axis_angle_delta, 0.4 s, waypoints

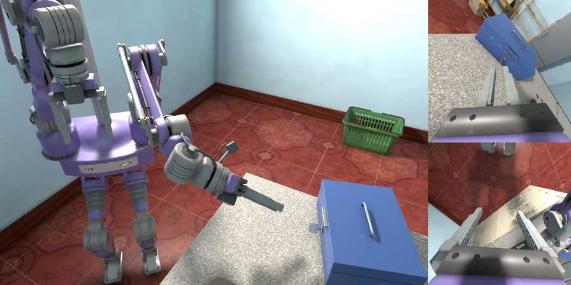R 454 40 1102, 0 0 -100, 0 100 0, 80. L 635 434 953, 33 83 -46, 74 8 67, 16. Camera 1103 164 1486, -80 21 -56, 25 97 0

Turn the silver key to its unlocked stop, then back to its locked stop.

right position: 0.0 0.0 0.0
left position: 2.9 4.6 -3.6; rotation: 0.90 -0.10 -0.43 13.4
